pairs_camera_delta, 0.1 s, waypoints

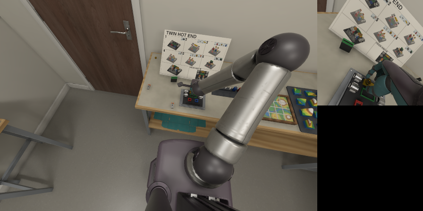R 226 -102 903, 2 42 91, 25 -88 40, 9, tips 8 29 125, 22 63 127, 7 44 74, -9 41 66, -21 40 60. Base. Camera 791, 0 -47 -88

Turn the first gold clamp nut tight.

position x=-1 y=+0 z=-1 rotation rx=+0.0 ry=-0.1 rz=+0.3 grip=-9 thumb thumb_x=-5 thumb_y=+8 thumb_z=+0 index index_x=+6 index_y=-7 index_z=-1 middle middle_x=+0 middle_y=+0 middle_z=-1 ring ring_x=+0 ring_y=+0 ring_z=-1 little little_x=-1 little_y=+0 little_z=-1 | base forward=+0 left=+0 turn_left=+0.0
